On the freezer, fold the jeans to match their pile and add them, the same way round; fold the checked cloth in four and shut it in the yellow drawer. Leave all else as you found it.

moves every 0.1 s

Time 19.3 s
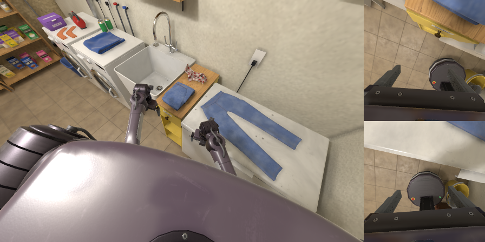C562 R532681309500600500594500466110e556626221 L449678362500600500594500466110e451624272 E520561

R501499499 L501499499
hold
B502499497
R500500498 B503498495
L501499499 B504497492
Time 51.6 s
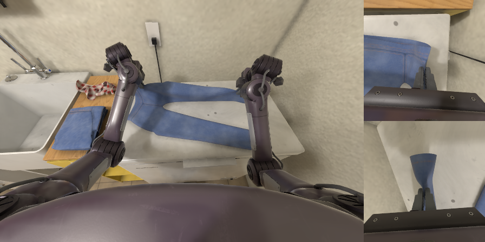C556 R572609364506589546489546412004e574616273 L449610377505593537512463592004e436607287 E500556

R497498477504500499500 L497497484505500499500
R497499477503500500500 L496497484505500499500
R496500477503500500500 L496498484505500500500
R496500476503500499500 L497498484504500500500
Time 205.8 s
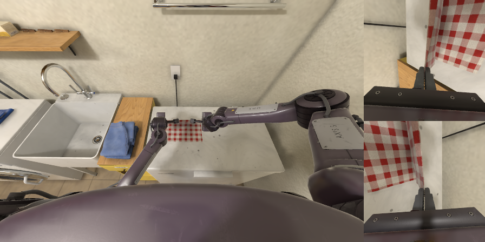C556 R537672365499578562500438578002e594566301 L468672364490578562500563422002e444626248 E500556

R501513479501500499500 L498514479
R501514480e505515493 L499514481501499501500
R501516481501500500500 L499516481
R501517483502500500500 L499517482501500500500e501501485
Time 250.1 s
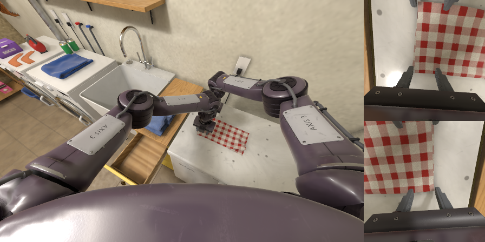C556 R548668372500600500410500544050e571563310 L533668341504599509590500456050e468570305 E500556

R500499498
hold
hold
hold
R499498497
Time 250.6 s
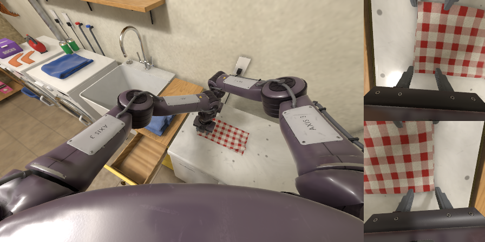C556 R548668372500600500410500544050e571563310 L533668341504599509590500456050e468570305 E500556

L498498498
hold
hold
hold
R499500496 L499502499
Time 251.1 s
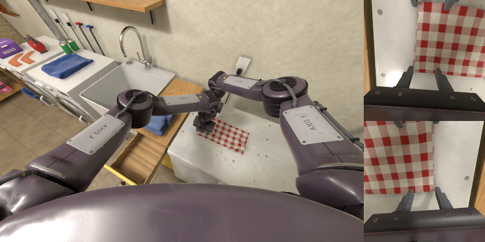C556 R548668372500600500410500544050e571563310 L533668341504599509590500456050e468570306 E500556

R499502494 L500505499500500499500
R500506493 L500508499
R499509493 L499510499499500499500
R499510495 L499510499
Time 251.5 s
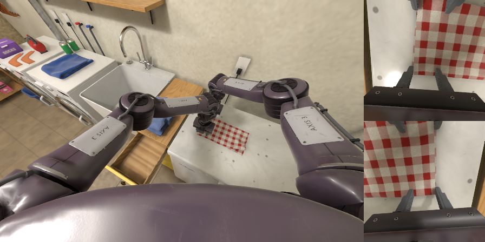C556 R548671370500600500410500544050e572564309 L533672341505599509590499456050e469572305 E500556

R499510497 L499509499
R499508498 L499507498
R499505498 L498503499
R500503498
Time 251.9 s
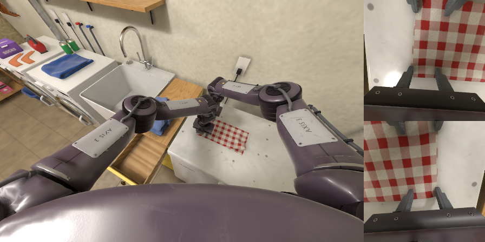C556 R548675370500600500410500544050e570567309 L533674342506599509590499456050e470574304 E500556

hold
L499502499
hold
R500501498500500499497 L498502499500500499497
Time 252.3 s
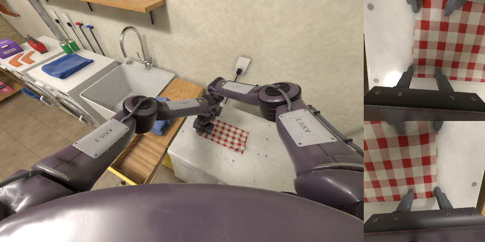C556 R548675371500600500410500544050e570567310 L533674342505599509590499456050e470574304 E500556

hold
hold
hold
R500501498499500500497 L499502499500500500500
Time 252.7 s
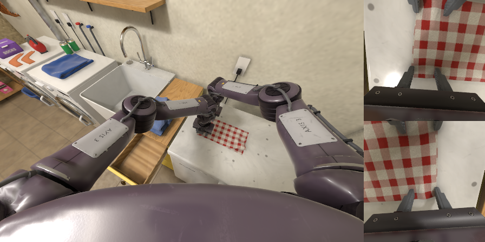C556 R548675371500600500410500544047e571567310 L533674342506599509590499456047e470574304 E500556

L499502498500500500497
R500501498500500499497
L499502498500500499497
R500501497500500500497
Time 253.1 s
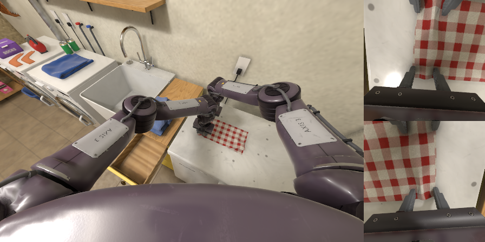C556 R548675371500600500410500544041e570567310 L533674342506599509590499456042e470574304 E500556

L499502498500500500497
R501501497499500499497
L499502498500500499497
R500501498500500500497
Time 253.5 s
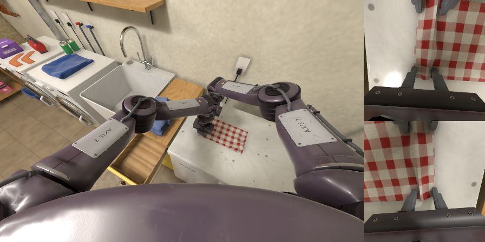C556 R548675371500600500410500544035e570567310 L533674342506599509590499456036e469574304 E500556

L499502499499500500497
R500501497500500499497
L499502498500500500497
R500501498499500500497
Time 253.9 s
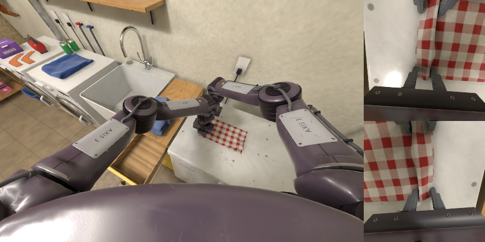C556 R548675371500600501410500544029e571567310 L533674342505599509590499456030e470574304 E500556

L499502498500500499497
R501501497500500499497
L499502498500500500497
hold
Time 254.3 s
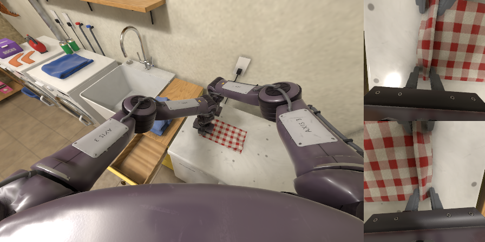C556 R548675371500600500410500544024e571567310 L533674342506599509590499456025e470574304 E500556

L499502498500500500497
hold
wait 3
R501501497 L500502498
R502501497 L500502498500500499503
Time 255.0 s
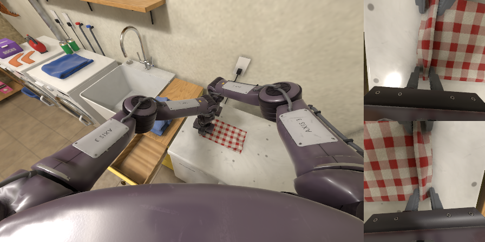C556 R548675371500600500410500544024e571567310 L534674342506599509590499456022e470574304 E500556

R502501497 L500502498
R502501497 L501502497
R502501497
R503501497 L501502498500500500497
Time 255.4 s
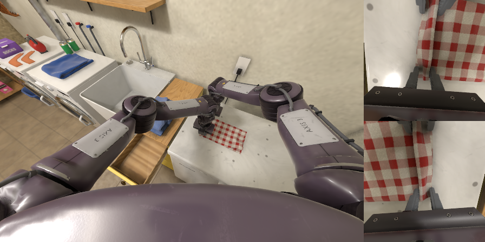C556 R549675370500600500410500544024e571566309 L534674342506599509590499456025e470574304 E500556

L501502497
R502501497 L501502497
R502501497
R502501497 L501502497
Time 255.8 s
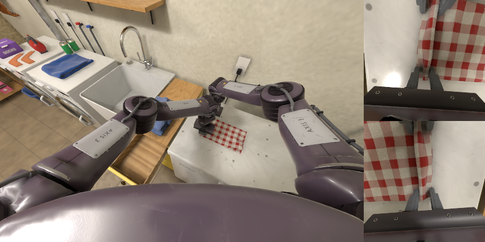C556 R549675370500600500410500544024e572566309 L534674342506599509590499456022e471574304 E500556

R502501497
R502501497 L501502497
R502501497 L501502497499500500503
R502501497 L501502497
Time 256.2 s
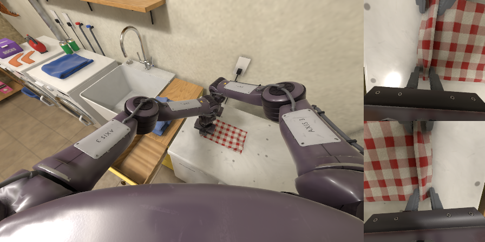C556 R550675370500600500410500544024e573566309 L535674341506599509590499456022e472574303 E500556

R502501496 L501501497
R502501496
R502501497 L500502498500500500497
R502501497 L501501498
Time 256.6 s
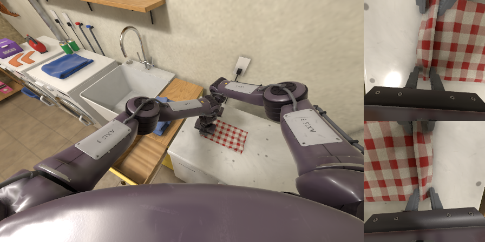C556 R550675370500600500410500544024e574566309 L536674341505599509590499456025e472574303 E500556

R502501497 L501501497
hold
hold
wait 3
R501501497499500500497 L499501498500500499497
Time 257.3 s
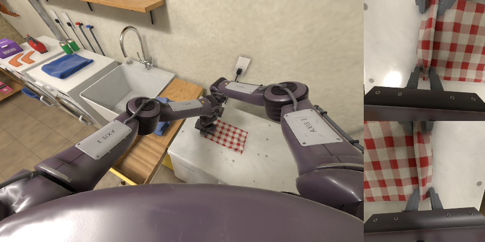C556 R551675369500600500410500544024e574566309 L536674341506599509590499456022e473574303 E500556

hold
hold
hold
hold
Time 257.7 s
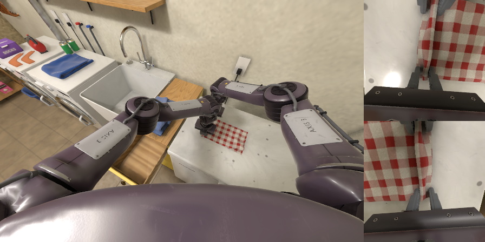C556 R551675369500600500410500544021e574566309 L536674341506599509590498456019e472575303 E500556

R500501498500500499497 L499501498500500500497
hold
R500501497500501500497 L499501498500500500497
hold
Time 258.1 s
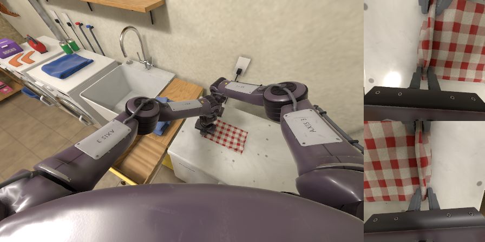C556 R551675369500600500410500544015e574566309 L536674341506599509590499456014e472575303 E500556

R501501498500500500497 L499501498500500500497
hold
R500501498499500499497 L499501498500500500497
hold
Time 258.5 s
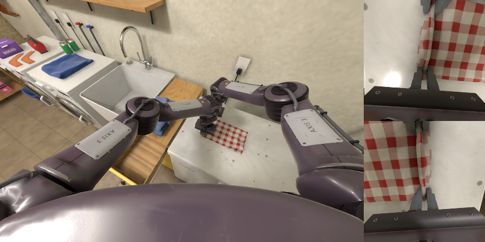C556 R551675369500600500410500544011e573566309 L536674341506599509590499456010e472575303 E500556

hold
R500501497
R501501497 L499501498
L500501498
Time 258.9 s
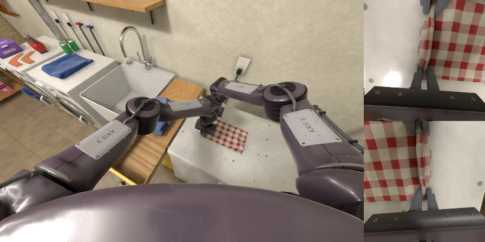C556 R551675369500600500410500544011e573566309 L536674341506599509590499456010e472575303 E500556

R502501497500500500500 L500501497
L500501497
R502501497 L500501497
R502501497 L501501497
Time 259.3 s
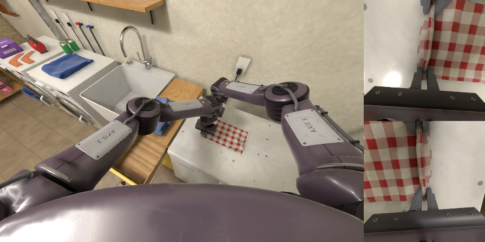C556 R551675369500600500410500544011e574566309 L537674341506599509590499456010e473575303 E500556

hold
R502501497 L500501497
L500501497
R502501497
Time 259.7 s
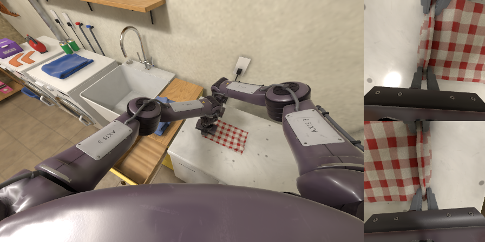C556 R552675369500600500410500544011e575566309 L537674340506599509590499456010e473575302 E500556

L500501497
R502501497 L500501497
L501501497
R501501497
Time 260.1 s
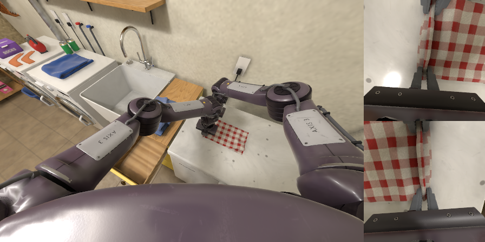C556 R552675369500600500410500544011e575566309 L538674340506599509590499456010e474575302 E500556

R501501497
hold
hold
R501501497500500499496 L499501498500500500497
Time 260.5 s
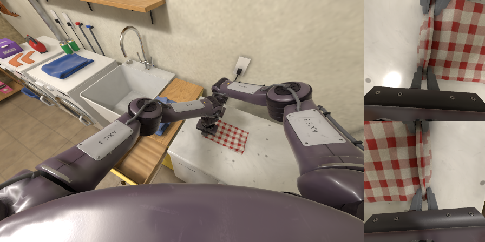C556 R552675369500600500410500544011e576566309 L538674340506599509590499456010e474575302 E500556

R501501497500500500504
L499501498500500499497
R500501498500500500504
L498501498500500500497
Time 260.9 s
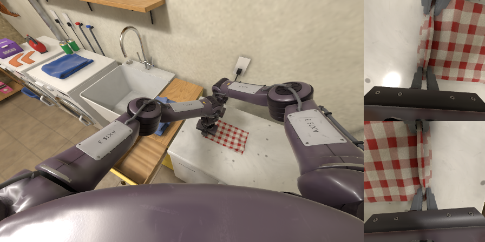C556 R553675369499600500410499544009e576565308 L538674340506599509590498456009e473575302 E500556

L498501498500500500497
L498501498500500500497
L498501498500500500504
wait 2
R500494498 L498495498500500501500
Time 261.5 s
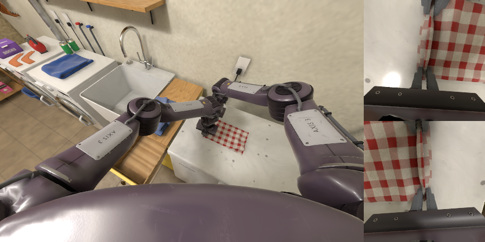C556 R552675368500600500410500544008e576565308 L538674340506599509590498456009e473575302 E500556

R500487498 L498488498
R500480498500500499504e501486502 L499480498500500501500
R501474498 L500475497
R501471497500500500504 L500472497
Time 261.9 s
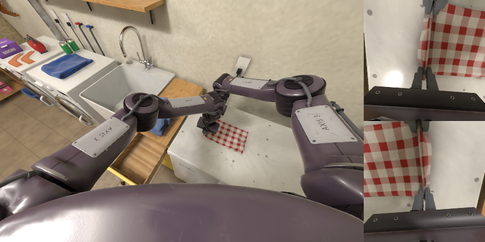C556 R553667368500600500410500544004e579559308 L538667339505599509590500456008e472571304 E500556

R500473497 L500474497
R501479497 L500479498e503487503
R500486498 L500486498
R500493499 L500492498
